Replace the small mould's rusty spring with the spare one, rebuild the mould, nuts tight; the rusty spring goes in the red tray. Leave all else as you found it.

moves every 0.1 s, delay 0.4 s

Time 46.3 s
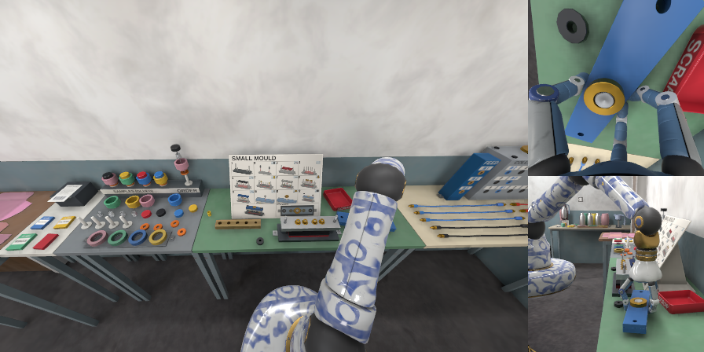C540 R612667376500600500516500599045t500451646i512518642m489518641e561565325

hold
hold
hold
R499496499
Rm517477485
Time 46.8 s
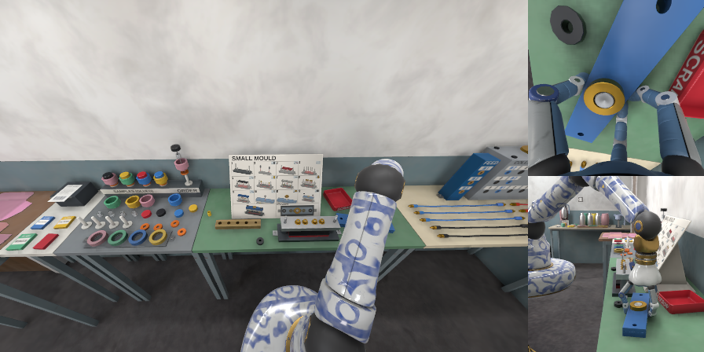C540 R612669376500600500516500599045t500451646i512518642m489518641e562566326

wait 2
R500499499t500521496i489490493m510490493
R500499498t500501500i499500500m501500500
Rt500499500i501500500m499500500
Rt500498500i502499500m498499500
R499499499t500498500i502499500m498499500
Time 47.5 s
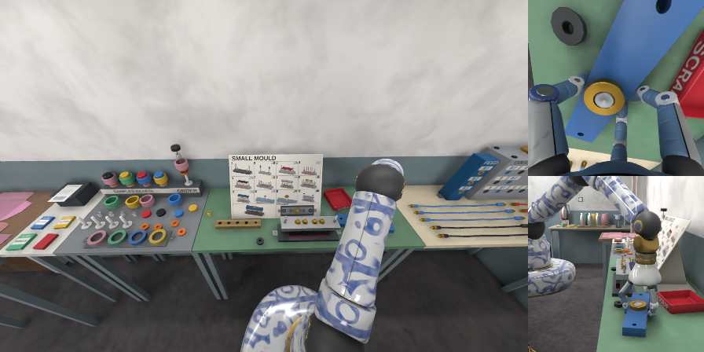C540 R612668376500600500516500599045t500451646i512518642m489518641e561566325

Rt500498500i503500500m498500500
Rt500492500i516505503m484505503
Rt500488500i533511503m467511503
Rt500489500i537509502m462509502
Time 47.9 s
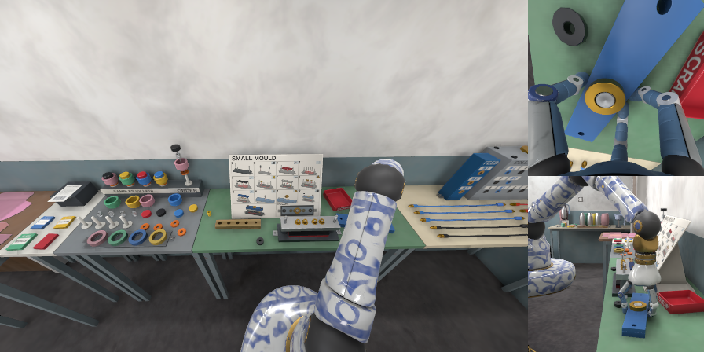C540 R612668376500600500516500599051t500449646i513521642m487521642e561566325

Rt500495500i521504501m478504501
Rt500501500i507500501m493500501
R500497500t500499500i503500501m497500501
R500490500t500492500i507503501m493503501
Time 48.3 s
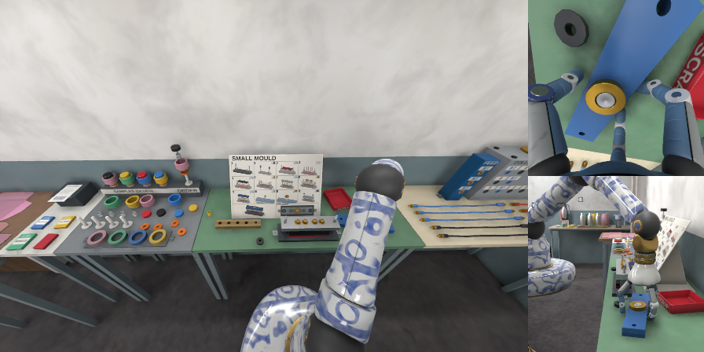C540 R612668376500600500516500599084t500439647i535527646m465527646e561566325

R499481499t500492500i508504500m492504500
R495471499t500496500
R485465498500499500500t500501500
R467464495500497500500t500504500
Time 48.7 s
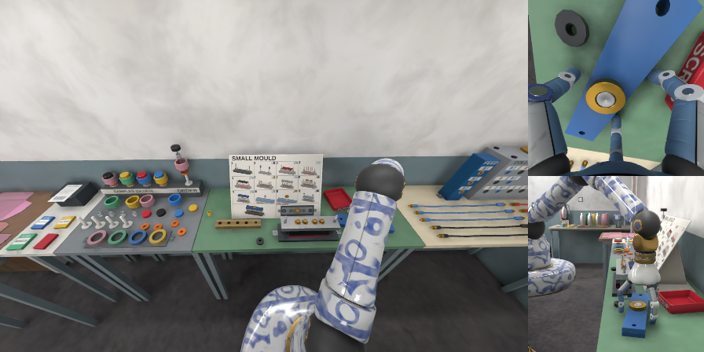C540 R612667376500600500516500599105t500436647i550529647m450529647e561565325

R452468492500496500500
R443474491499496500500
R439480491499496500500t500501500e464475478
R436485491499496501500
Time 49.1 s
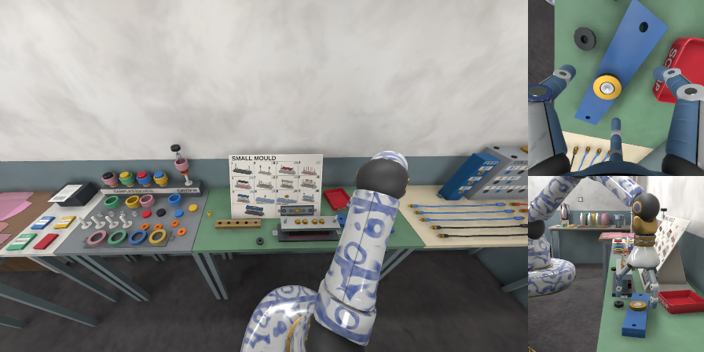C540 R607655375500600500515500599118t500431647i557533647m443533647e558559322

R435489490499496501500
R435493490499496501500
R437496490499496500500
R444499491499496500500
